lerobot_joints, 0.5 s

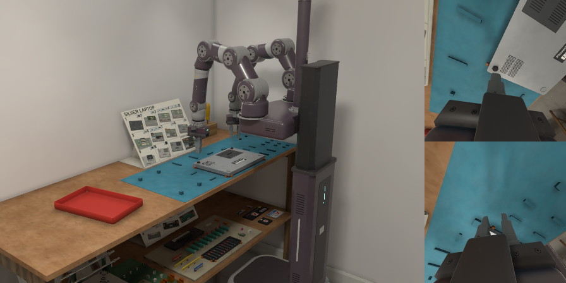R joints 5 30 60 68 1 22 40, 430 -222 68, -1 1 -100, -72 -70 0, 28. L joints -8 37 34 100 1 9 -69, 397 140 90, 1 -1 -100, -97 -25 -1, 0. Torso joints 809. Base. Camera -928 1764 785, 58 -76 -30, -80 -61 0
{"right_j1.pos": 5.3, "right_j2.pos": 30.5, "right_j3.pos": 60.2, "right_j4.pos": 67.6, "right_j5.pos": 1.0, "right_j6.pos": 22.2, "right_j7.pos": 39.7, "right_grip.pos": 30, "left_j1.pos": -8.2, "left_j2.pos": 37.3, "left_j3.pos": 33.6, "left_j4.pos": 99.6, "left_j5.pos": 1.5, "left_j6.pos": 8.8, "left_j7.pos": -68.9, "left_grip.pos": 0, "t1.pos": 808.7, "forward.pos": 0.0, "left.pos": 0.0, "turn_left.pos": 0.0}

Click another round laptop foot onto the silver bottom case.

{"right_j1.pos": 20.5, "right_j2.pos": 46.6, "right_j3.pos": 47.1, "right_j4.pos": 52.0, "right_j5.pos": -0.3, "right_j6.pos": 34.4, "right_j7.pos": 25.5, "right_grip.pos": 30, "left_j1.pos": -8.2, "left_j2.pos": 38.6, "left_j3.pos": 31.4, "left_j4.pos": 101.2, "left_j5.pos": 1.4, "left_j6.pos": 8.2, "left_j7.pos": -68.9, "left_grip.pos": 0, "t1.pos": 808.8, "forward.pos": 0.0, "left.pos": -0.1, "turn_left.pos": 0.0}
